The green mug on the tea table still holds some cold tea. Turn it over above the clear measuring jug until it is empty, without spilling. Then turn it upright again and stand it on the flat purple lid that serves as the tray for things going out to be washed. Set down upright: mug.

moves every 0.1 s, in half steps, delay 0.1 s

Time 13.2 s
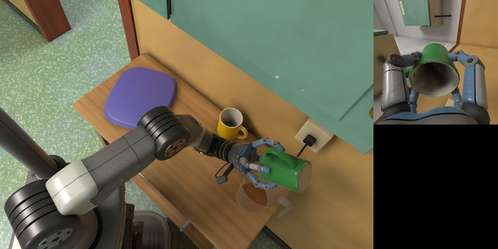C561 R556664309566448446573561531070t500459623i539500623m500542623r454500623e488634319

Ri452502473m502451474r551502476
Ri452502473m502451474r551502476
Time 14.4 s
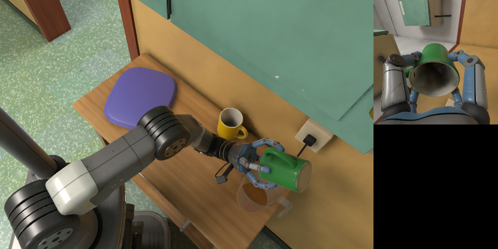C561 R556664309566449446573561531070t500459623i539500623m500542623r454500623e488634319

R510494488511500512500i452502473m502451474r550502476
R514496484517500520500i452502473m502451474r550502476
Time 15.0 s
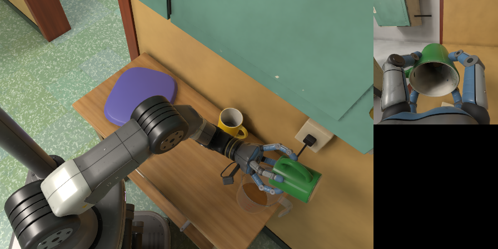C561 R561665304575475438558569543070t500459623i539500623m500542623r454500623e487623317

R514502484523500528500i452502473m502450474r550503477
R509500487523500528500i452502473m502450474r550503477
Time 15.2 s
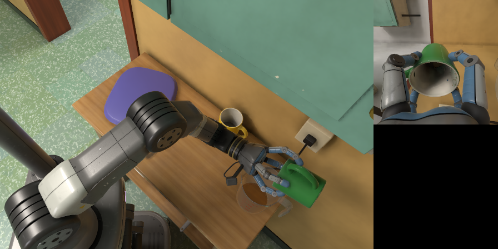C561 R563666303577490436551571549070t500459623i539500623m500542623r454500623e486617316

R505500493523500528500i452502473m502450474r550503477
R496500502523500528500i452502473m502450474r550503477
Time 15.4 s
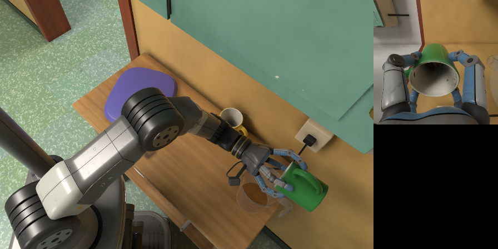C561 R564667301577508436541571558070t500459623i539500623m500542623r454500623e484610313

R484498513523500527500i452502473m502450474r550503477
R465496529523498527500i452502473m502450474r550503477
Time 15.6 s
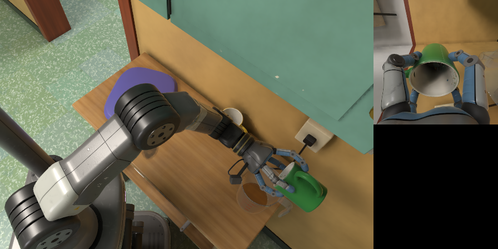C561 R564668302575518437535570562070t500459623i539500623m500542623r454500623e483607313

R449496546523498528500i452502473m502450474r550503477
R435498558523500527500t500535487i452502473m502450474r550503477
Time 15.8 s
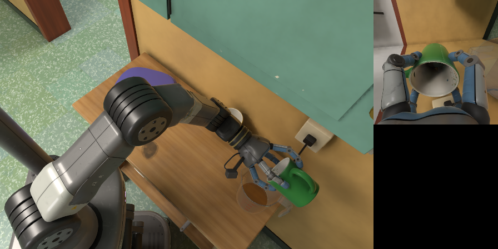C561 R559668307573531440528567569070t500459623i539500623m500542623r454500623e480602312

R426500567519502524500i452502473m502450474r550503477
R423500570519500524500i452503473m502450474r550503477
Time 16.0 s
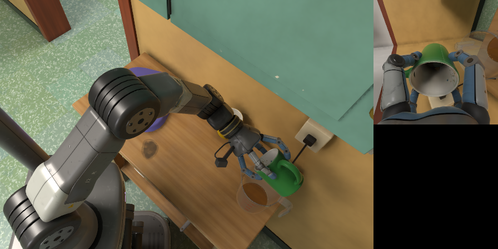C561 R552669314570543443521564574070t500459623i539500623m500542623r454500623e475598313

R424502572519500524500i452503473m502450474r550503477
R422504571518500522500i452503473m502450474r550503477
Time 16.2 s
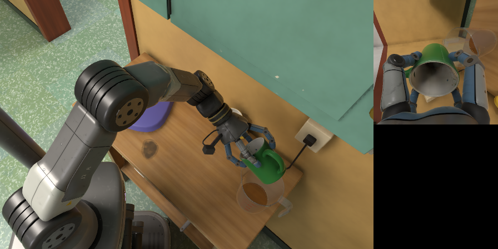C561 R544669322565553446516560579070t500459623i539500623m500542623r454500623e470595315

R422506571518500522500i451503473m502450474r550503477
R423506570518500522500i451503473m502450474r550503477
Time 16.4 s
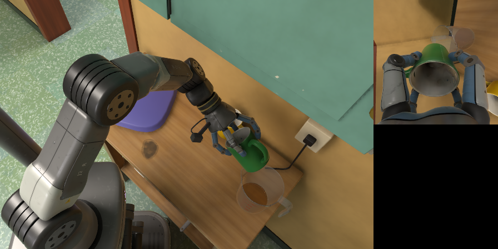C561 R536670330561562450511555583070t500459623i539500623m500542623r454500623e466593316

R423508570518500522500i451503473m502450474r550503477
R423510570519500524500i451503473m502450474r550503477
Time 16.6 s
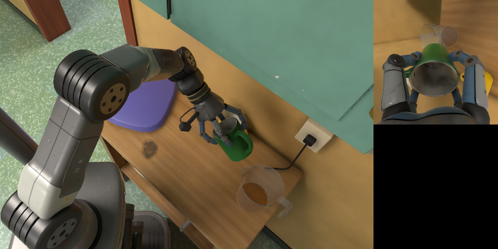C561 R527671339555570455506550586070t500459623i539500623m500542623r454500623e463592318

R423510570519502524500i451503473m502450474r550503477
R423512570518502522500i451503473m502450474r550503477
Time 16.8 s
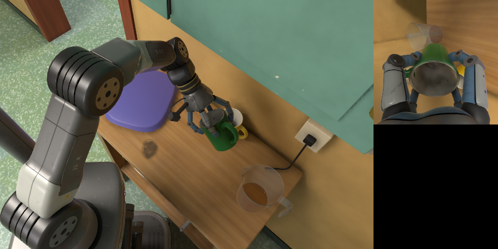C561 R517673349546580462502543590070t500459623i539500623m500542623r454500623e459592320

R423514570518500522500i451503473m502450474r550503477
R423516568519500524500i451503472m502450473r550503477
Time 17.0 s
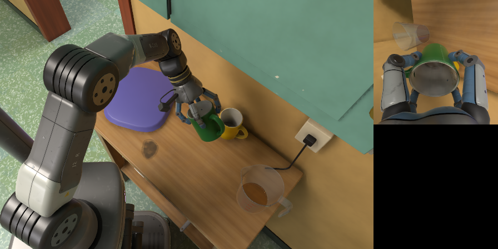C561 R511675355541584466499538593070t500459623i539500623m500542623r454500623e458593321

R424518568519500524500i451503472m502450473r550503477
R425520569518500522500i451503472m502450473r550503477
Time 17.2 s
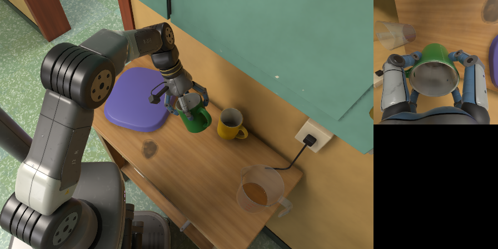C561 R503677363533590472496531595070t500459623i539500623m500542623r454500623e456594323

R425522569518500522500i451503472m503450473r550503477
R426526567519500524500i451503472m503450473r550503477
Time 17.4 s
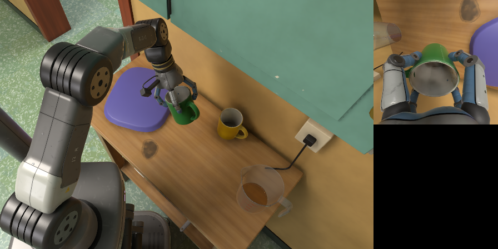C561 R495680371526594478494524597070t500459623i539500623m500542623r454500623e455595326

R426528567519500524500i451503472m503450473r550503477
R426530567518500522500i451503472m503450473r550503477
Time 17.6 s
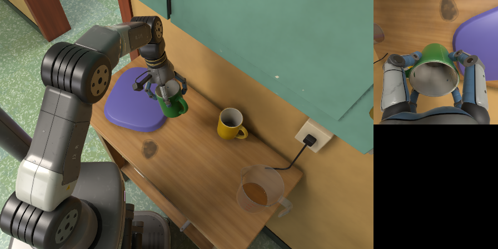C561 R485684381515598487492514599070t500459623i539500623m500542623r454500623e453599330

R428532566517500520500i451503472m503450473r550503477
R430538565515500517500i451503472m503450473r550503477
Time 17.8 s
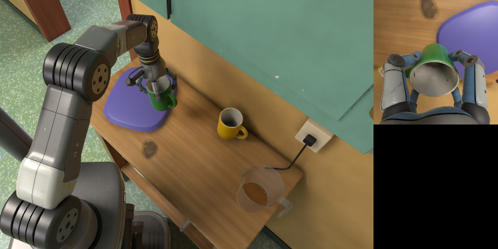C561 R477688389508599493491507599070t500459623i539500623m500542623r454500623e452602333

R430544565512500514500i451503472m503450473r550503477
R435548558507500510500i451503472m503450473r550503477
